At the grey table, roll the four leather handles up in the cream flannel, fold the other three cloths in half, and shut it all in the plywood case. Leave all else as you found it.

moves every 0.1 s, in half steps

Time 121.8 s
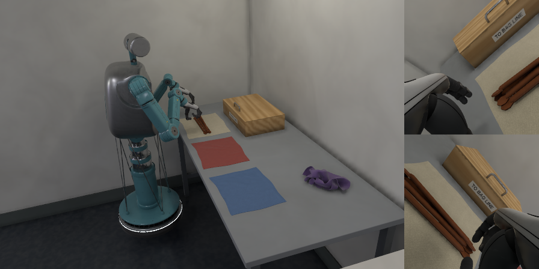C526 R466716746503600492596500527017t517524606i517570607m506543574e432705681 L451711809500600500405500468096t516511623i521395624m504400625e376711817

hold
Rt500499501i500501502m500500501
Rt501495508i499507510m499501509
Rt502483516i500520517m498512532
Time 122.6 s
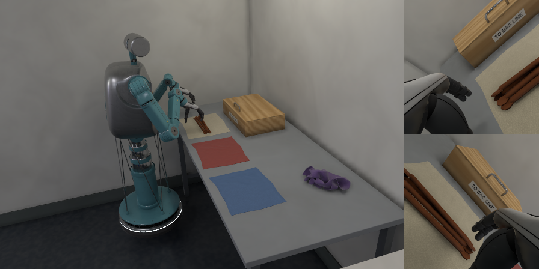C526 R466716746502600492596500527096t517490624i520604624m504598626e432705681 L451711809500600500405500468096t515512623i521394624m504394625e376711817

Rt498496499m500513500
hold
Rt499507501i500493501m500495500 Lt500492501i500506501m500504500
R498502499t499513501i500488501m500488500 L499504494t500487501i500512501m500510500e498500506
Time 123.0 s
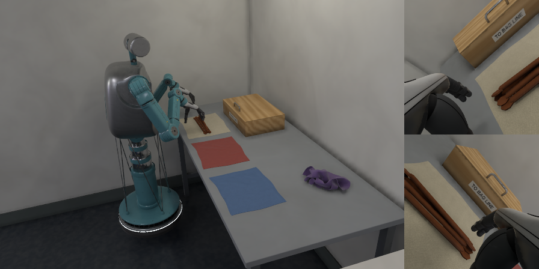C526 R466716746503600492596500527095t516492624i521601625m504603625e432705681 L451711809500600500405500468096t515508624i521398625m504396625e376711817

R495504496t499516501i500488501m500488500 L498508486t500484501i500515501m500513500e493498510
R494508495503500500500t500512500i500488500m500488500 L497512480501502498500t500487500i500512500m500513500e488500503
R492508494504500498500t500512500i500488500m500488500 L497514478t500487500i500512500m500512500e485502496
R493508492504500498500t500514500i500489500m500488500 L497514478500502497500t500486500i500512500m500512500e488502499
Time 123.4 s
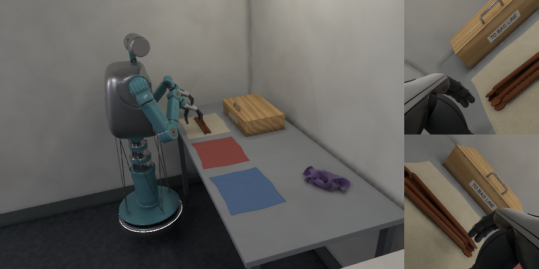C526 R464717745503600494596499527062t515509624i521585626m504587625e430706679 L450713805501600500405501469062t515491624i521415625m504413625e374711818

R493508492t500513500i500489500m500488500 L497514478t500486500i501512500m500512500e488500503
R492510494503500500500t500511500i500488500m500488500 L497514478501502498500t500490500i501511500m500512500e487500500
R492510494503500500500t500500499i500498500m500499500 L497516478501502498500t500498500i500505500m500510500e489502494
R492510494504500501500t500505499i500496499m500498499 L497516478t500498500i500504500m500505500e487504490
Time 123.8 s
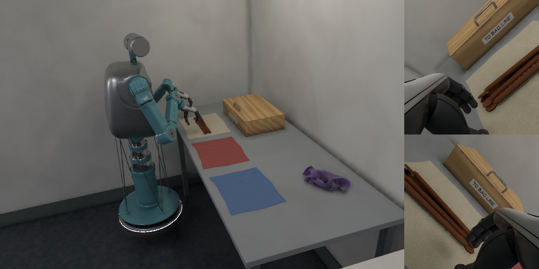C526 R463720743504600496596498527043t515519624i521576626m504577625e428706675 L449717800502600501405503470039t515480624i521426625m504426625e371711818

R494508495504500501500t500502500i500497500m500496500 L495516476500502500500t500501500m500499500
R495508494504500498500t500501500i500496500m500498500 L495514476501502498500t500495499i500505499m500499500
R493510492t500503500i500495500m500497500 L497514478500502497500t500501500i500501500
R492510494503500500500t500499500i500499500m499500500 L497516478t500497500i500502500m500503500
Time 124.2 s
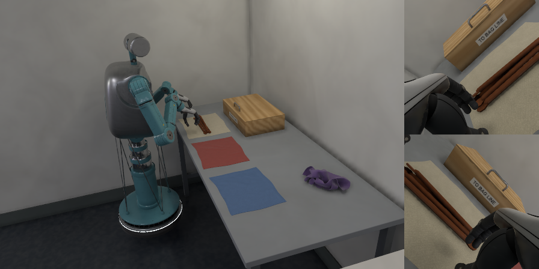C526 R461721742504600498596496527035t515522624i521571625m504574625e425707672 L449720795504600501404504471036t515479624i521429625m504426625e369711815

R494510495504500498500t500503500i500498500m500498500 L497516478501502498500t500500501i500498500m500502500
R493512492504500498500t500500501i500501500m500498500 L497518478501502498500t500497500i500501500m500501500
R492514494t500503500i500499500m500499500 L497518480t500501500i500499500m500501500
R494516495t500499500i500501500m500499500 L496522485t500501500
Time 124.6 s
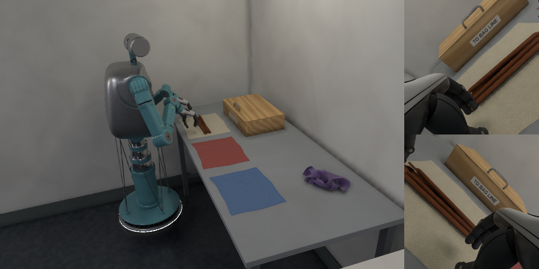C526 R460724741505600501596495527033t515523624i521570625m504572625e423707668 L448724791504600501404505472034t515478624i521429625m504428625e366712813

R495520496503500500500i500501500 L497522488500502497500t500501500
R497524498 L496526492
R498526499 L498528496500500500500
R498528499 L500528500
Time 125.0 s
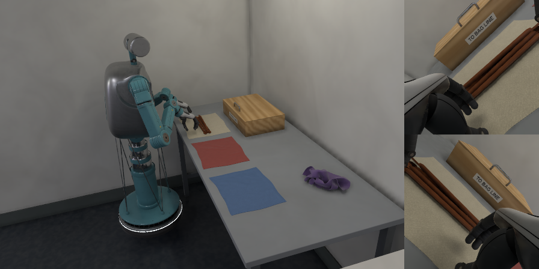C526 R459729741505600502596495527035t515522624i521572625m504572625e420707665 L448729789505600501404505472035t515478624i521429625m504428625e363712813

R498526499 L500526500
R498520499 L497518500
R500512500 L500512500
R500506500 L500506500
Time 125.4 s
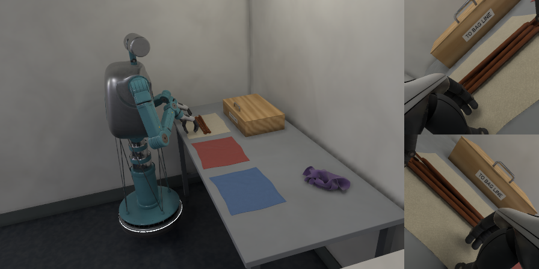C526 R459733740505600502596495527035t515522624i521572625m504572625e418707664 L448733789505600501404505472035t515478624i521429625m504428625e361711814

hold
hold
L500502500
R502508501 L502508501
R502514501 L502514501
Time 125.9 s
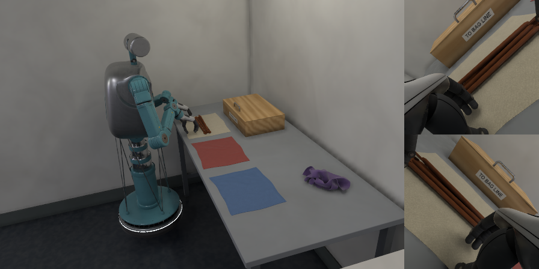C526 R459734741505600502596494527035t515522624i521572625m504572625e418707664 L448734789505600501404505472035t515478624i521429625m504428625e360711814

hold
R500504500 L500504500
hold
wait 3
R500504500 L500504500
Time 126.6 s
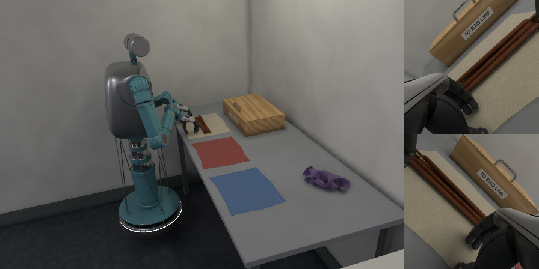C526 R459735741505600502596494527035t515522624i521572625m504572625e418707663 L448735789505600501404505472035t515478624i521429625m504428625e360711814

R500506500 L500506500
R500508500 L500508500
hold
hold
Rt501500501
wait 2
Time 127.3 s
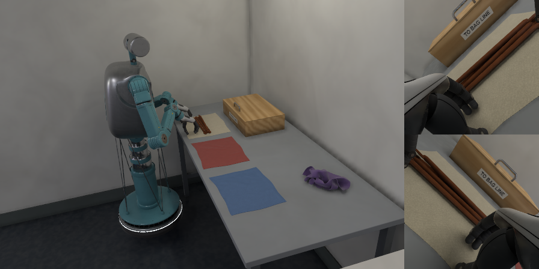C526 R459735741505600502596495527035t515522625i521572625m504572625e418707664 L448735789505600501404505473035t515478624i521429625m504428625e360711814

L502506501t501501500
hold
Rt501502500i500499500m500499500 Lt501500500i500501500
R500506500t501506500i500495500m500495500 Lt500496500i500504500m500504500
hold
Ri500495500m500495500 Li500505500m500504500
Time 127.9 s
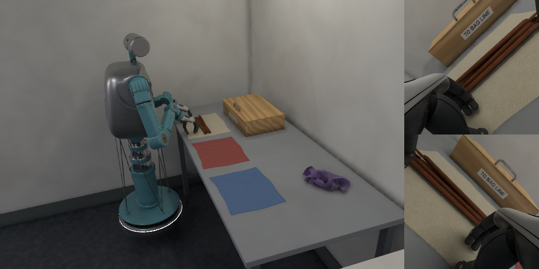C526 R459735741505600502596495527028t515525625i521568625m504568625e418707664 L448735789505600501404505473031t515477624i521432625m504431625e360711814

Rt500505500i500495500m500495500 Lt500496500i500505500m500504500
Rt500505500i500495500m500495500 Lt500496500i500505500m500504500
Rt500505500i500495500m500495500 L500504500t500496500i500505500m500504500
Rt500505500i500495500m500495500 Lt500495500i500505500m500504500
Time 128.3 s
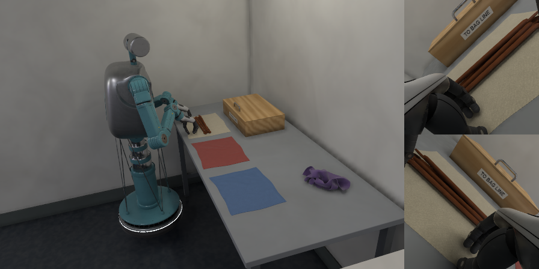C526 R459735741505600502596495527017t515530625i521562625m504562625e418707664 L448735789505600501404505472023t515475624i521437625m504436625e360711814

Rt500505500i500495500m500495500 Li500505500m500504500
Rt500505500i500494500m500495500 Lt501495500i500505500m500505500
Rt500505500i500494500m500495500 Lt501495500i500505500m500505500
Rt500505500i500494500m500495500 Lt501495500i500505500m500505500
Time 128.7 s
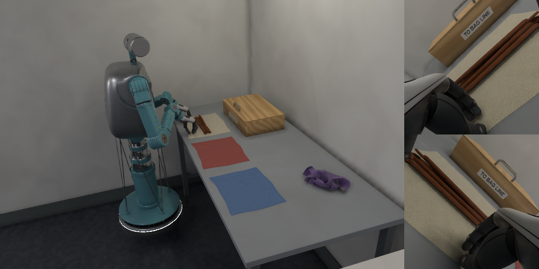C526 R459735741505600502596495527006t515535625i521556626m504556625e418707664 L448735789505600501404505472013t515470624i521443626m504441625e360711814

Rt500506500i500494500m500495500 Lt500495500i500505500m500505500
R501506498t500506500i500494499m500495500 Lt500495500i500506500m500505500
Rt500506500i500494499m500495500 Lt500495500i500506499m500505500
R501508498t500507500m500495500 Lt500495500i500506499m500505500
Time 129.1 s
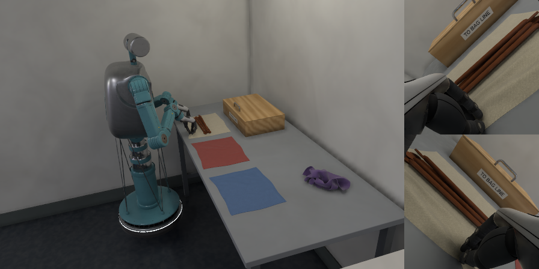C526 R459735741505600502596494527000t515540625i521551626m504550626e418707664 L448735789505600501404505472002t515465625i521450626m504447625e360711814

Rt500505498m500499499 L500506503t500494500m500505500
R501508498t501516494i499489496m501495497 Lt500494500m500505500
Rt503528489i497482492m501491495 Lt500493500
R501506498t504533486i497480490m501489495 Lt500492499
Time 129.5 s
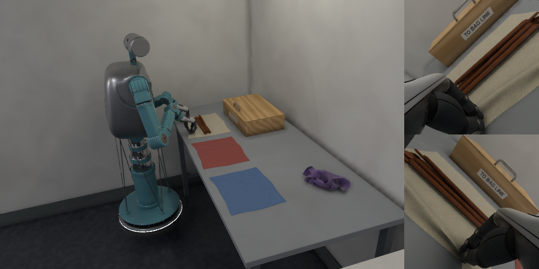C526 R459735741505600502596494527000t514544625i522546624m505547624e418707663 L448735789505600501404505473000t515463626i521453625m504453626e360711814

Rt504528488i497484492 Lt500491499
R500504500m501491496 L502506501t500489496i499505498m500502498
R500506500m502492496 Lt502480492i498511495m500506497
R501506498 Lt503471487i497517492m501509495
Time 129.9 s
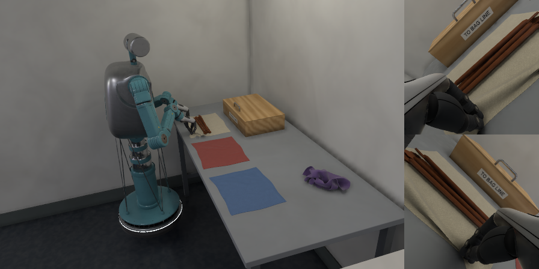C526 R459736741506600502596494527000t512548624i521546624m503546625e417707663 L448735789505600501404505472000t515460625i521453625m504454625e360711814

L500504503t504470486i497518491
R501508498 Lt504471487
L500504503i497516492
R501506498 L500506500
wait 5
R501508498
hold
R501506498
L502506501
hold
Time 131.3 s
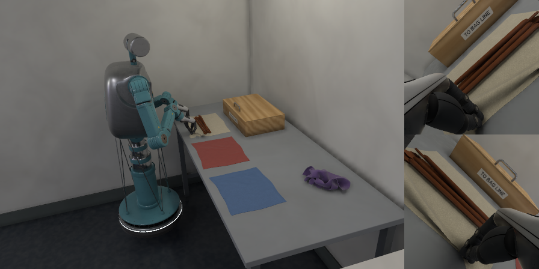C526 R459736741506600502596494527000t512548624i521546624m503546625e417707663 L448735789505600501404505472000t514458625i522453624m504455624e360711814

hold
hold
R501508498
hold
hold
R501506498
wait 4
R501504498499500502500 L500502503
R503500500498500503500 L503498502500500503500
R504494501 L503494502
R504488501499500504500 L504488501500500503500
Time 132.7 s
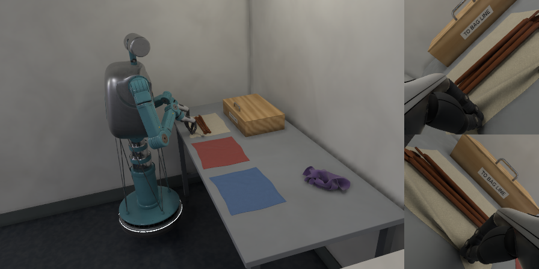C526 R460735741504600501596496527000t512548624i521546624m502546625e418707664 L448735789504600501404504473000t513458625i522453624m504455624e361711814

R504486501 L504486501499500504500
R504486501499500504500 L506486502
R504486501 L504488501498500503500
R504486501498500503500 L504488501
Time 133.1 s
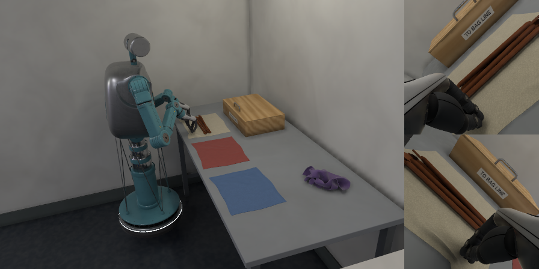C526 R461732741501600500596499527000t512548624i521546624m502546625e420707666 L449732790501600500404501472000t513458625i522453624m504455624e364712813

R504490501t503497501i500502501m502502500 L503490502500500503500t502499500i499496501m501494501
R503494500500500503500t503495500i500505501m502504500 L502494501
R500496500t503496501 L500496500
Rt503498500i500501500m501501500 Lt501491497i499505498m500501499
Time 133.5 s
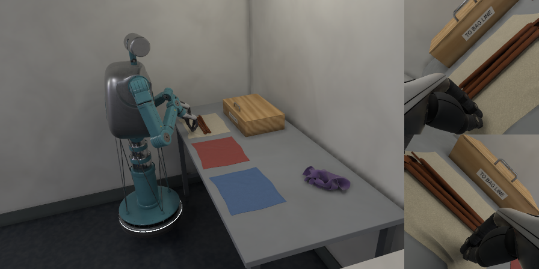C526 R461730741499600500596501527000t513547623i521550625m504550625e421707667 L449730790500600501404500472000t514458625i521448626m504450625e366712813

Rt502505497i500495498m500499499 Lt501493498i500505498m500501499
Rt501499499i500499500m499501500 Lt501497499i500503499
Rm499501501 Lt501497499i500502499
Ri500501500
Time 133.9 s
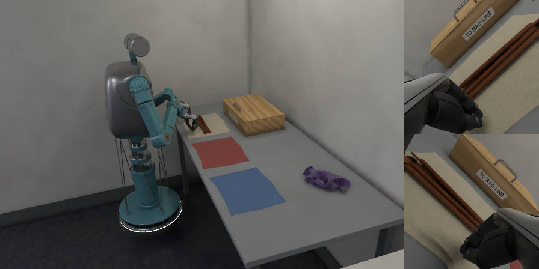C526 R461730741499600500596501527000t513546622i522549625m503550625e421707667 L449730790500600501404500472000t514458625i521449626m504450625e366712813

Rm499502501 Li500502499
Rt501499500i501501501 Lt501496498
Rt500498500 Li500503499
hold
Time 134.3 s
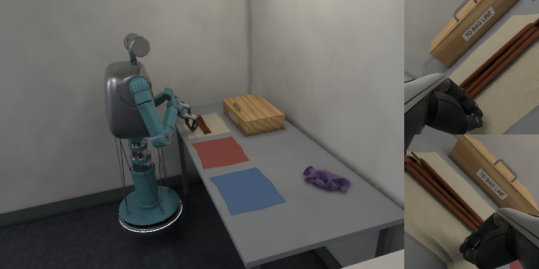C526 R461730741499600500596501527000t513546622i523550626m503550625e421707667 L449730790500600501404500472000t515458624i522449625m504450625e366712812

Ri501500500m499502501
Rt500493501i501504501m499505502 Lt500501500i500498501m500496501
Rt500482502i501516502m498515502 Lt500513501i500486502m499485502
Rt500473501i501523502m500522501 Lt500523501i501479501m500480502
Rt500477501i500524501m501518500 Lt500522500i500479499m500480500
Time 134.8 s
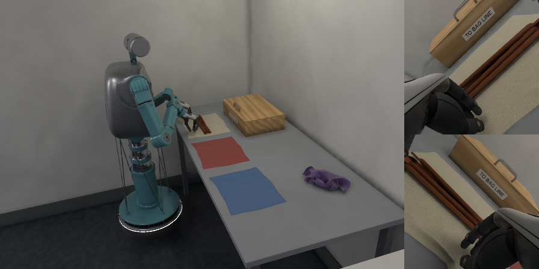C526 R461730741499600500596501527018t513530624i524563628m501564627e421707667 L449730790500600501404500472015t515468625i522438627m504438626e366712812

Rt501486500i499514499m502513499 Lm500487499
Ri498505498 Lm500493499
Rt501499500m501503499 Lt501502500i499498500
Ri499500499m501500499 Li499500500
